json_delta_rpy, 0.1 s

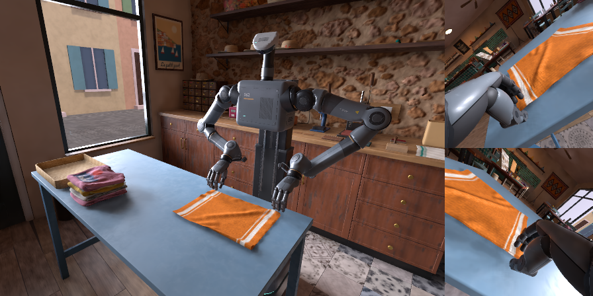R 338 -82 27, 22 1 -98, 98 0 22, 26, tips 17 25 123, 25 68 125, 6 68 124, -15 68 121. L 314 240 31, 22 -2 -98, -98 1 -22, 26, tips 17 -25 123, 25 -68 124, 6 -68 125, -15 -69 121. Base. Camera 1161 581 562, -75 -59 -30, -62 79 2

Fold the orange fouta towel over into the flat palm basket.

{"right": {"position": {"x": -5.7, "y": -0.1, "z": -0.4}, "rotation": {"roll": 0.0, "pitch": 0.8, "yaw": 0.0}}, "left": {"position": {"x": -4.8, "y": 0.6, "z": -0.1}, "rotation": {"roll": 0.0, "pitch": 1.1, "yaw": 0.0}}}
